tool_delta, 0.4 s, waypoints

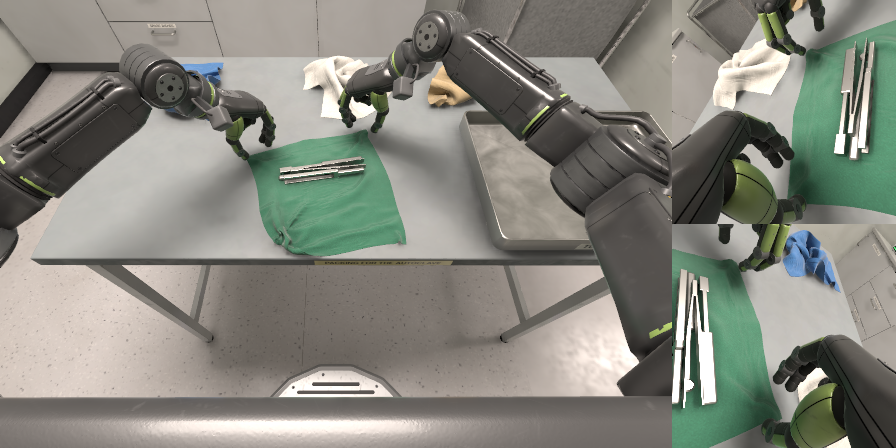R 55 458 528, 0 100 3, -90 -1 43, 36, tips 15 21 125, 24 72 125, 6 73 125, -10 40 66, -22 39 59. L -158 459 463, 1 100 0, -66 1 -75, 36, tips 15 -21 124, 23 -73 126, 6 -72 125, -10 -40 66, -21 -40 59. Base. Head 0 58. Camera 1326, 0 85 53, 100 0 0

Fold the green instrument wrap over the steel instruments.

R499512527498497483499t500500500i500500500m500500500r500500500l500500500 L499492526500500511499t500500500i500500500m500500500l500500500 B500500500
